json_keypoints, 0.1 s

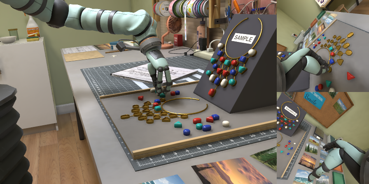R 464 56 325, 0 0 -100, 100 0 0, 81, tips 13 -10 103, 18 89 104, 3 90 105. L 454 371 46, 0 1 -100, -59 81 0, 3, tips 13 -31 104, 17 -41 105, 3 -52 105. Camera 485 -395 286, -11 95 -30, 99 10 -7
{"right": {"points": [464.6, 55.9, 444.9, 413.9, 55.7, 325.1, 514.5, 55.8, 324.8], "thumb": [12.6, -10.3, 103.3], "index": [17.8, 89.0, 104.3], "middle": [3.4, 89.6, 105.3]}, "left": {"points": [453.4, 370.6, 166.1, 447.2, 380.6, 46.1, 460.4, 362.2, 46.1], "thumb": [12.6, -31.3, 104.4], "index": [17.1, -41.3, 105.1], "middle": [3.4, -51.8, 105.3]}}

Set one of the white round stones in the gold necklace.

{"right": {"points": [464.4, 56.1, 445.0, 413.7, 55.8, 325.2, 514.3, 55.9, 324.9]}, "left": {"points": [423.4, 367.5, 173.2, 417.9, 376.3, 53.2, 429.6, 360.1, 53.2], "thumb": [12.8, -37.0, 102.9], "index": [17.3, -43.9, 105.0], "middle": [3.6, -49.5, 104.3]}}
